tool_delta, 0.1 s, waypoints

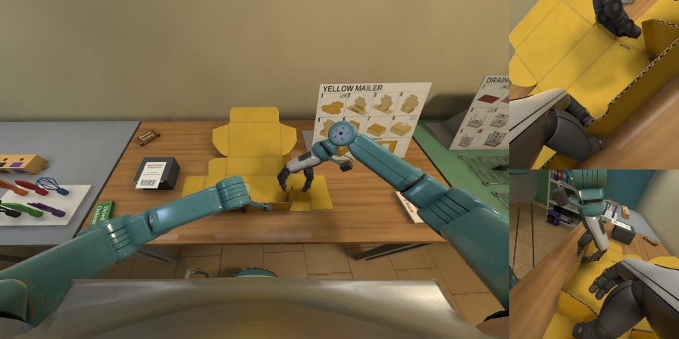R 136 508 283, -2 94 -34, -99 4 15, 50, tips 15 14 125, 21 79 125, 4 79 126. L -34 569 234, 0 97 -25, 0 -25 -97, 0, tips 15 -38 123, 19 -50 124, 4 -51 123. Base. Head 0 55. Camera 593, 0 82 58, 100 0 0

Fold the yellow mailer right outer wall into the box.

R498485489494495516500t500500500i500500500m500500500 L499500507499499500500t504472487i501516492m500507497 B500501500 E498500
